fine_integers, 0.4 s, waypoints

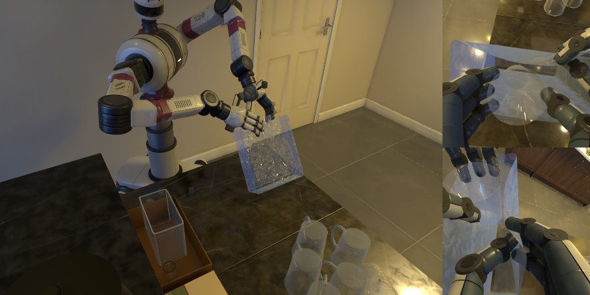R 576 -245 241, 78 32 -53, 61 -55 57, 0, tips 0 -7 145, 23 -3 145, 0 8 150, -23 -1 145. L 583 -155 235, 51 -46 -73, -67 -74 0, 57, tips 0 40 145, 23 -29 146, 0 -35 147, -23 -28 146. Camera 696 -1258 873, -21 79 -58, 97 25 0
57615,-24525,24103,22035,13989,14249,0,0,-657,14531,2303,-336,14478,0,775,14961,-2303,-94,14472,58301,-15454,23452,25188,-9697,9988,5692,0,3981,14460,2303,-2878,14642,0,-3481,14676,-2303,-2839,14619

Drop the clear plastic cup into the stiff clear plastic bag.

57608,-24558,24091,22035,13990,14259,0,0,425,14018,2303,-365,14469,0,-557,14413,-2303,-129,14456,60202,-17102,20004,24974,-9544,10223,4290,0,2881,14360,2303,-2545,14598,0,-2581,14576,-2303,-2674,14601
